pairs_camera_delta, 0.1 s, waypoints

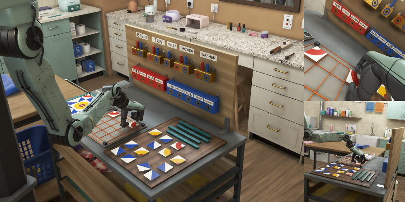R -95 113 1722, 1 87 49, 74 -33 58, 28, tips 22 24 129, 22 88 131, 8 54 76, -14 52 67. Base. Camera 893, -4 -89 -45

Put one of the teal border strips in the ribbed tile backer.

position x=+0 y=-3 z=-2 rotation rx=+0.1 ry=+0.1 rz=+0.0 grip=+1 thumb thumb_x=+0 thumb_y=-1 thumb_z=+0 index index_x=+0 index_y=+1 index_z=+0 middle middle_x=+0 middle_y=-1 middle_z=+12 ring ring_x=+0 ring_y=-4 ring_z=+11 | base forward=+0 left=+0 turn_left=+0.1
